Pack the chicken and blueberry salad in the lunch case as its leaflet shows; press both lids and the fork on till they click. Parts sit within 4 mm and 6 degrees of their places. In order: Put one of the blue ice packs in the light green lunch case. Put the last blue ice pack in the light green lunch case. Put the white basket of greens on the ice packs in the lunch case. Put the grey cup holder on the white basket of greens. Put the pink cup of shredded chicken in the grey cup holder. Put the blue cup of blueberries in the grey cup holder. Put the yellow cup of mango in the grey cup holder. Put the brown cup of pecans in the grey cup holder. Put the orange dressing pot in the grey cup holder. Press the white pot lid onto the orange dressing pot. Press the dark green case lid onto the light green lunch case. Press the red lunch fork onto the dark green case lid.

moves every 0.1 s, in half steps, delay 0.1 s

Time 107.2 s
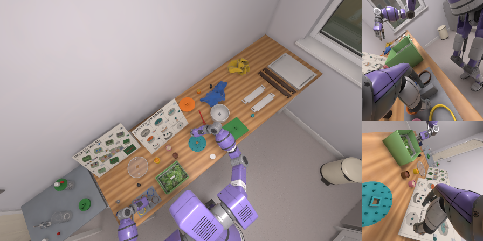C566 R499820367472581552412500453032t516514624i515579626m506544574r490540566e573812305 L404859237500600499421499439021t515478624i516429625m506456574r490460566e412806159

Lt500496500i500503500
hold
hold
Lt500497500i500503500
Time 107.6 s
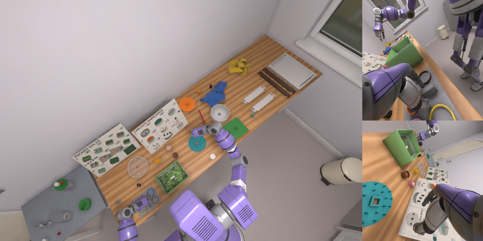C566 R499820367472581552412500453032t516514624i515579626m506544574r490540566e573812305 L404859237499600499421499439017t515476624i516430625m506457574r490460566e411806159

Li499503500
Lt499497500i499503500
Lt500497500i500504500
Lt500497500i500504500
Lt500497500i500504500
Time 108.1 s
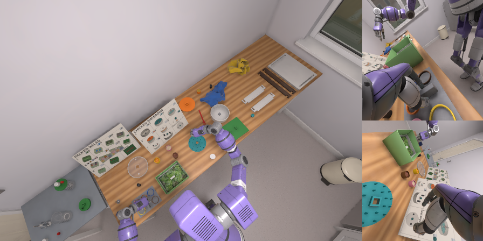C566 R499820367472581552412500453032t516514624i515579626m506544574r490540566e573812305 L404859237499600499421499439012t515472624i515433625m506457574r490460566e411806159

Lt500497500i500504500
Lt500497500i500504500
Lt500497500i500504500
Lt500497500i501505500
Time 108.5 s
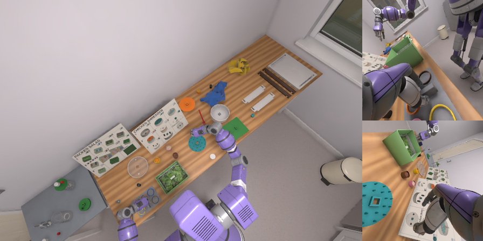C566 R499820367472581552412500453032t516514624i515579626m506544574r490540566e573812305 L404859237499600499421499439006t515469624i515438625m506457574r490460566e411806159

Lt500497500i501505500
Lt500501500i500501500
Lt501485495i502516494m500500498r500500498
Lt504469486i506530484m500500497r500500497
Lt506459477i509538475m500500497
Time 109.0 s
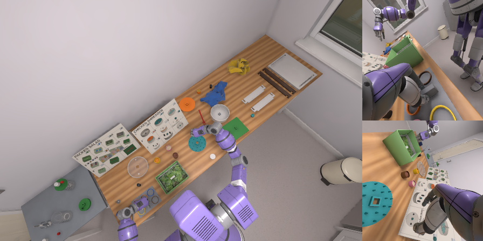C566 R499820367472581552412500453032t516514624i515579626m506544574r490540566e573812305 L404859237499600499421499439003t515467624i516442626m506457574r490460566e411806159

L500492500m500500497r500500497
L500480500i508537476m500500497r500500497
L502462502m500500497
L504446504m500500497r500500497
